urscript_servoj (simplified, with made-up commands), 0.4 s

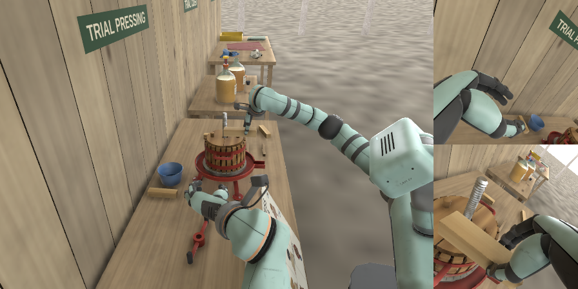R joints 111 67 -57 73 109 -140 148, 680 -369 311, 20 7 -98, 31 -95 0, 25, tips 13 15 105, 19 53 105, 6 52 105. L joints 77 81 -9 116 97 -68 126, 570 181 441, 33 -90 -29, -94 -34 0, 34, tips 13 -15 105, 20 -62 105, 6 -63 105. Torso joints 97. Base. Camera 346 614 816, 38 -79 -48, -91 -42 -2
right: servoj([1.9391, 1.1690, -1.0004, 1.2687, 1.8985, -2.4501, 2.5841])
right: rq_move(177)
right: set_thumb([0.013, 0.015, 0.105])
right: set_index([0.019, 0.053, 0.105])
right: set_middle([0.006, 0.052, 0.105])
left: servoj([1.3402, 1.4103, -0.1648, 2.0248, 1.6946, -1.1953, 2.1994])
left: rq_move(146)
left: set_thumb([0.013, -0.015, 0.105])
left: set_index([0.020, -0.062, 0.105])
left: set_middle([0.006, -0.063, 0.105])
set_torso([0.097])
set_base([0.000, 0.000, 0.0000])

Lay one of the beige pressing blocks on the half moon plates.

right: servoj([1.9418, 1.1731, -1.0022, 1.2757, 1.9052, -2.4552, 2.5905])
right: rq_move(224)
right: set_thumb([0.014, 0.037, 0.100])
right: set_index([0.018, 0.042, 0.102])
right: set_middle([0.005, 0.042, 0.101])
left: servoj([1.3391, 1.4147, -0.1609, 2.0292, 1.6967, -1.1952, 2.2025])
left: set_index([0.020, -0.063, 0.106])
left: set_middle([0.006, -0.062, 0.105])
set_base([0.000, 0.000, 0.0016])
